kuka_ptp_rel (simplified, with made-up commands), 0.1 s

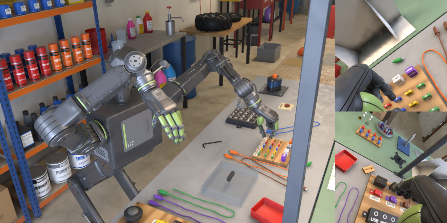R joints 136 38 -84 96 -81 101 -120, 421 -143 1184, 0 0 -100, 100 0 0, 96, tips 15 -12 123, 21 106 124, 4 106 125, -13 107 122, -28 104 102. L joints -19 118 21 113 79 -56 60, 481 384 952, 5 3 -100, -96 -27 -6, 5, tips 15 -32 124, 15 -61 125, 6 -44 74, -10 -40 66, -21 -39 60. Torso joints 288. Base. Camera 1055 -758 1676, -64 63 -44, 72 69 -5

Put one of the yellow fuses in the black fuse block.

L: PTP_REL {A1 -0.10, A2 -0.29, A3 -0.36, A4 1.15, A5 -1.20, A6 0.06, A7 1.36}
L: GRIP(5.4)
